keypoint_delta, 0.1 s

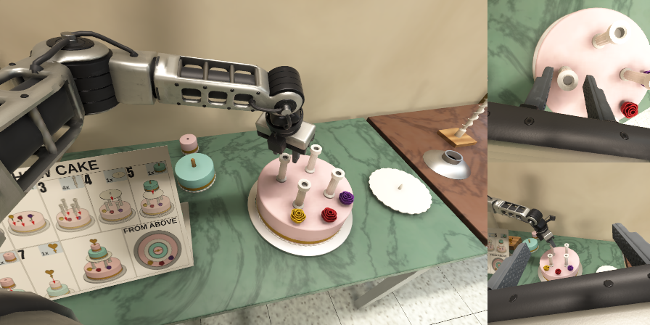R 360 22 32, -36 16 92, 89 -22 39, 110. L 103 384 399, 19 94 29, 83 1 -56, 41. Base. Head 18 46. Camera 578, 0 72 69, 100 0 0

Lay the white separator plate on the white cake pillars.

R500500500 L490479512499500500497500498 E500500
